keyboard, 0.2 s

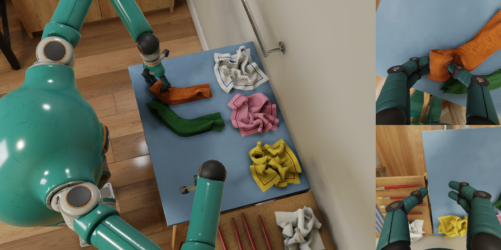R 115 1299 338, -1 100 0, -27 0 96, 40, tips 0 -29 145, 12 28 147, -12 28 147. L -44 1399 790, 12 99 -10, 76 -16 -63, 33, tips 0 26 145, 12 -25 146, -12 -25 146. Base. Camera 2180, 4 91 41, 100 -5 0

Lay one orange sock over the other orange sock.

L> d2 s2 l1 x6 thumb 0 -4 -1 index 0 3 -1 middle 0 3 -1
